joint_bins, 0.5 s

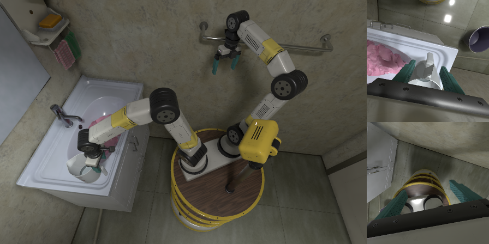R joints -7 -11 6 92 -8 101 12, 376 -154 1323, 0 0 -100, 0 -100 0, 110. L joints 25 8 -52 108 7 51 -20, 220 615 1053, 6 11 -99, -87 50 1, 64. Camera -256 407 1978, 50 -27 -83, -41 -91 5

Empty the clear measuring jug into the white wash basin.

128 128 128 128 128 128 128 255 151 159 136 140 170 101 89 107
